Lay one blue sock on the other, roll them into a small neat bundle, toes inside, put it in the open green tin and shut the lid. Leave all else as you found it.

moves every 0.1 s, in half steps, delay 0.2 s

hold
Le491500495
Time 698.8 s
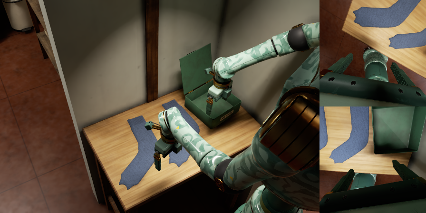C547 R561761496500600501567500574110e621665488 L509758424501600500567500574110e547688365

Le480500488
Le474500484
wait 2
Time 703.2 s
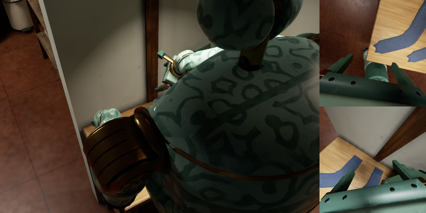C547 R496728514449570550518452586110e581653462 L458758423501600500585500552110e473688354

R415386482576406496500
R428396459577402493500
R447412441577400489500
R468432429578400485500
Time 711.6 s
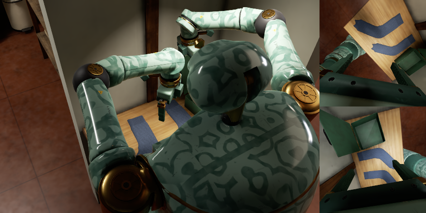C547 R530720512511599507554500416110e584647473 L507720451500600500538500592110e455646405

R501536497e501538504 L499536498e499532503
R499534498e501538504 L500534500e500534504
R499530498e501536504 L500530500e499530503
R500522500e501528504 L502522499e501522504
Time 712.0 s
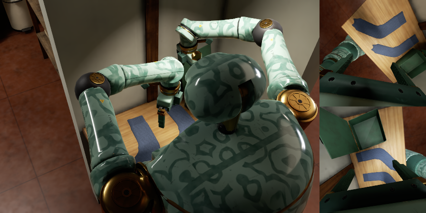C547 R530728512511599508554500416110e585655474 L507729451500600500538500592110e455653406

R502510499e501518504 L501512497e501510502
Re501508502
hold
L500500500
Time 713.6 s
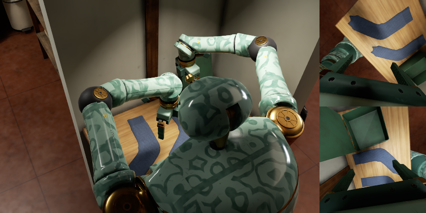C547 R530747512512599507554499416110e586674476 L507747451500600500538500592110e454669409

R499538498e505540507 L500538500e497536508
R501544497e503544507 L501544497e495542510
R502544499e504544509 L501544497e495540509
R500546500e504546509 L500546500e495540510
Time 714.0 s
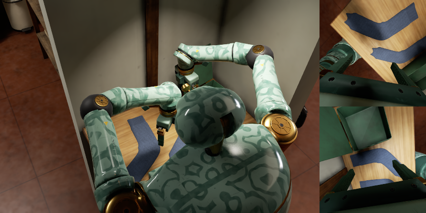C547 R530757512512599507554500416110e586683478 L507757451500600500538500592110e453678410

R499546498e504548509 L500546500e495542510
R499544498e504546509 L499544498497500499500e495540510
R500542500e504544509 L500542500e495538510
R500544500e504546509 L500544500500500500500e495540510
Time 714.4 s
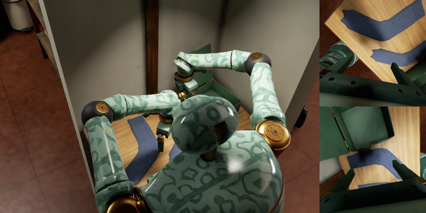C547 R530767512512599507554500416110e587693480 L507767451500600500539500592110e452686412

R500538500e504540509 L502538499e495536510
R501538497e504540509 L501536497e495532510
R501540497e506544510 L499540498e495534510
R500542500e506546510 L500542500e495536510
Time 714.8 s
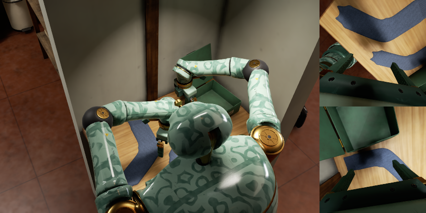C547 R530775512512599507554500416110e588702482 L508776451500600499538500592110e452694414

R500538500e506542510 L500538500e495532510
R501530497e506540510 L501532497e495528510
R501522497e508534510 L501524497e497522508
R499512498e506522504 L500514500e500508506
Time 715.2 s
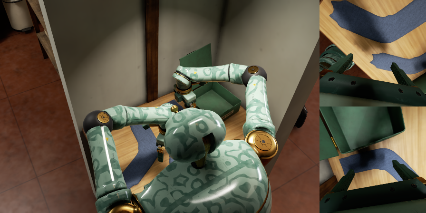C547 R530784512512599507554500416110e590711484 L507784451500600499538500592110e451701417

L500504500e503500501
R501498497
R501502497500500500500
hold
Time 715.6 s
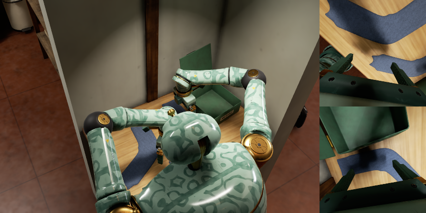C547 R530786512512599507554500416110e590714485 L507787451500600499538500592110e451702417

hold
R484516530500500500477 L522520506503500501472
R468532560500500500460 L543538516503500501460
R460542574500500500469 L550548523500500500460
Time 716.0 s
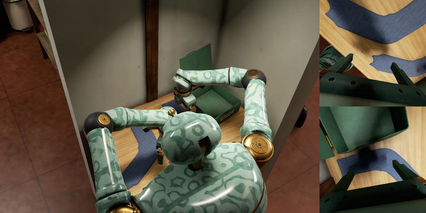C547 R530787513512599507554500416109e588715485 L508787452500600500538500592110e453703418

R458542574503500501471 L548548524500502500461
R459538570503500501500 L541544516
R463538564503500501497 L532538511
R473538547 L520532507
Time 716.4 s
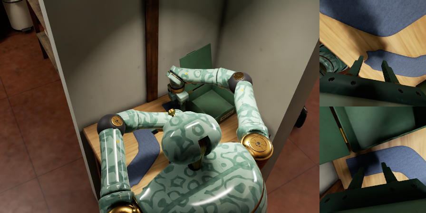C547 R522795528512599507553499415041e572722487 L518797456500600499539501592038e463712422

R484534526 L508528503
R494530511 L503524501
R499528503 L502522499502500499500
R500518500 L502514499
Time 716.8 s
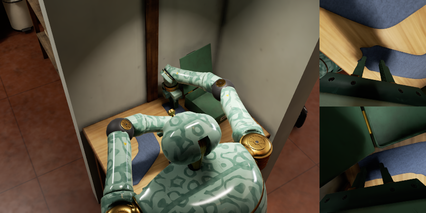C547 R517803537512599507553500415038e561729485 L521804458500600500539500592038e467717423

L499504498
hold
hold
L500506500
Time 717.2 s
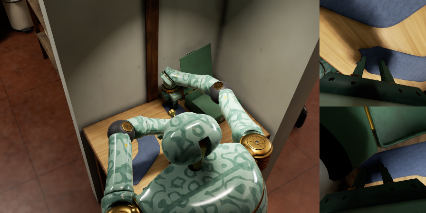C547 R517805537511599508553501415038e561730485 L522806457500600501539500592038e467718423

L500510500e499520503
L500510500
hold
hold
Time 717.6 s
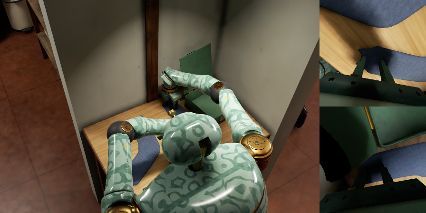C547 R517805537511599508553501415038e561730485 L522806457500600501539499592038e466720423

R505508491497500499490 L503510507500500500490
R509508486497500499490 L506510515500500500490
R512508482500500500490 L508508520500500500490
R512508482500500500490 L508508520501500502490e511522500
R510508487497500499490 L505508513501500502490
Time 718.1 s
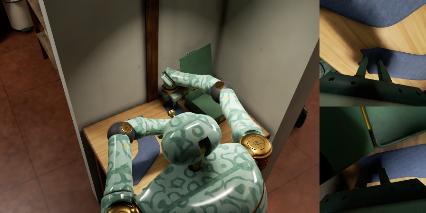C547 R517805535511599508553501415028e564729485 L522806459500600500539500592028e468721423

R506508493497500499491 L501508504500500500491
R503508497499500498492 L501508502500500500492
hold
L500508500500500500495
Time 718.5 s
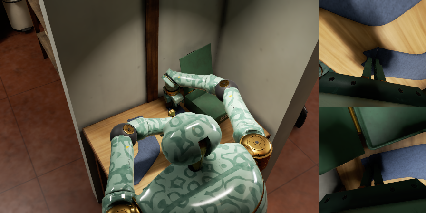C547 R519805533511599508553501415007e567728486 L523806461500600500539500592006e469723424

hold
hold
R494490491498500501500 L490490497
R486472482 L479474495
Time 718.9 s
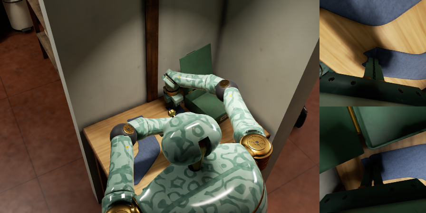C547 R519805533511599508553501415007e567728486 L523806461500600501539500592003e469723424

R481458479498502501495 L474460495500502500500
R479454478 L475456491
R475460475499502503500 L470460488500502500500
R468470472497504503500 L462468485500502500500
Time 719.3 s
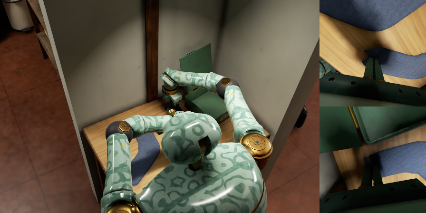C547 R516799530511599507553500415004e567724486 L519800461500600501540499592003e463717423

R456478466497504503500 L447478476500504500500
R444486462497504503500 L433488466498504501500
R436496456498506505500 L422496460498504501500
R430502454496506506500 L416502456498506501500
